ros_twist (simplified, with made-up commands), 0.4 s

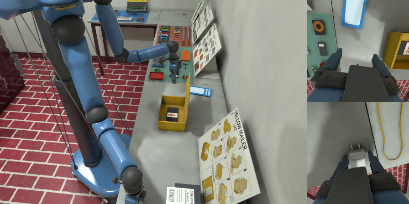R 353 -553 816, 0 1 -100, -17 -99 -1, 62. L 489 267 919, 14 -2 -99, -16 -99 0, 94. Base. Camera 478 -954 1773, -9 74 -66, 99 11 0

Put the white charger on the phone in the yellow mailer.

right_twist: {linear: {x: -0.001, y: 0.002, z: -0.001}, angular: {x: 0.00, y: 0.00, z: 0.00}}
right_gripper: {position: 0.029}
left_twist: {linear: {x: 0.000, y: 0.000, z: 0.000}, angular: {x: 0.00, y: 0.00, z: 0.00}}
left_gripper: {position: 0.094}
cmd_vel: {linear: {x: 0.000, y: 0.000}, angular: {z: 0.000}}
